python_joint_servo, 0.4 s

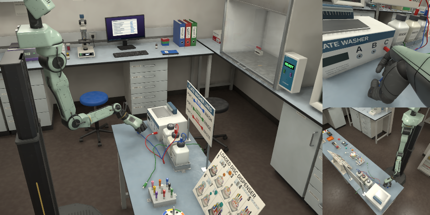R joints -29 2 87 -37 -60 97, 601 177 40, 35 29 -89, 66 -75 1, 11, tips 22 33 129, 24 75 131, 8 52 90, -13 49 80. Torso joints 825. Base. Camera 175 -1668 1208, 27 85 -46, 95 -30 1
arm.servo_j([-0.503, 0.043, 1.517, -0.639, -1.053, 1.691])
arm.gripper.move(0.011)
arm.move_thumb(0.022, 0.033, 0.129)
arm.move_index(0.024, 0.075, 0.131)
arm.move_middle(0.008, 0.052, 0.090)
arm.move_ring(-0.013, 0.049, 0.080)
torso.move(0.825)
base.move(0.000, 0.000, 0.000)

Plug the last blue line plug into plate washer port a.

arm.servo_j([-0.329, -0.015, 1.576, -0.298, -0.822, 1.097])
arm.gripper.move(0.002)
arm.move_thumb(0.022, 0.041, 0.126)
arm.move_index(0.025, 0.067, 0.127)
arm.move_middle(0.008, 0.052, 0.087)
arm.move_ring(-0.013, 0.049, 0.078)
